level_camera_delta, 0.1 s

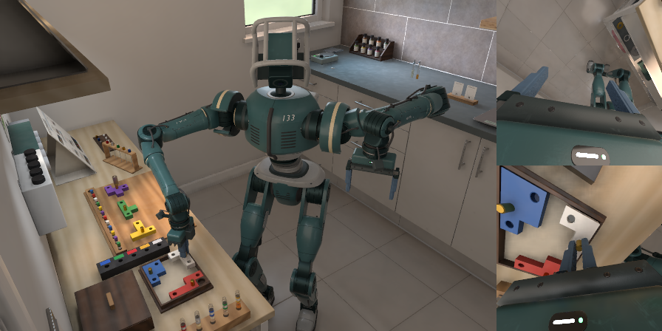R -266 957 1041, -1 100 0, 30 0 95, 12. L 319 658 946, 0 100 0, -92 0 40, 110. Base. Camera 1013, -2 51 86, 100 4 0

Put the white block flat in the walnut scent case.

R501505501500500500488 L500500500 B500500500
